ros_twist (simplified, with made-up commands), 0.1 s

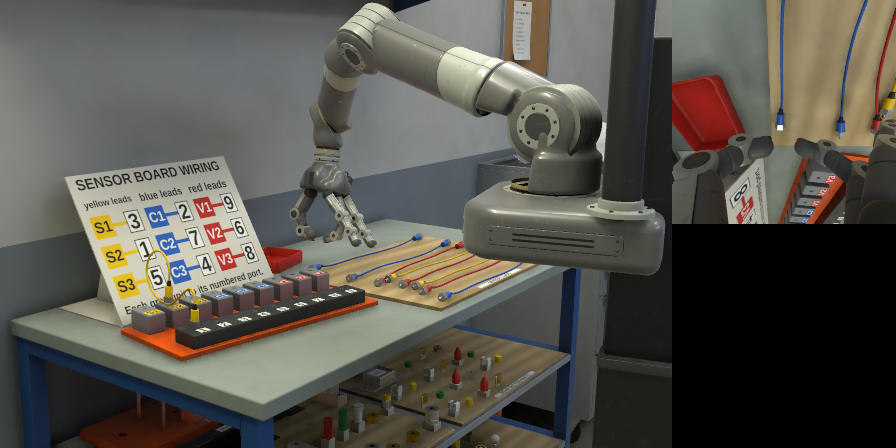R 621 -356 81, 2 17 -98, -97 26 2, 25, tips 0 -25 158, 30 122 160, 0 23 160, -30 124 157. Base. Camera -159 1385 506, 38 -90 -20, -92 -39 1

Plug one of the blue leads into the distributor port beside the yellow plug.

twist: {linear: {x: 0.006, y: -0.004, z: -0.078}, angular: {x: 0.19, y: -0.01, z: -0.08}}
gripper: {position: 0.025}
thumb: {thumb_x: 0.000, thumb_y: 0.000, thumb_z: 0.000}
index: {index_x: 0.000, index_y: 0.000, index_z: 0.000}
middle: {middle_x: 0.000, middle_y: 0.000, middle_z: 0.000}
ring: {ring_x: 0.000, ring_y: 0.000, ring_z: 0.000}
cmd_vel: {linear: {x: 0.000, y: 0.000}, angular: {z: 0.00}}
